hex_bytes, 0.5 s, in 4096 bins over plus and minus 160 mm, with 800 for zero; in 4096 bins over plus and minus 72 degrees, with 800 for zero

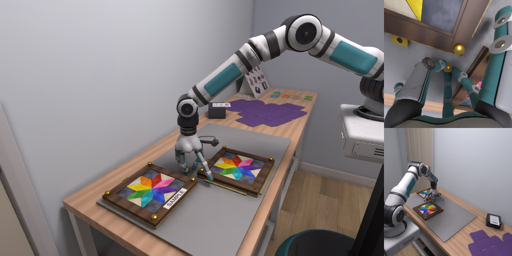R -24 485 733, 0 100 0, -92 0 -38, 14, tips 0 -16 147, 109 -35 132, 9 12 147, -9 12 147, -111 -36 131. Base. Camera 520, -1 40 92, 100 3 0

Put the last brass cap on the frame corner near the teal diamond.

A6E6365D180880A81AFFF8008008007EF802810800800800800800800800800800800800800
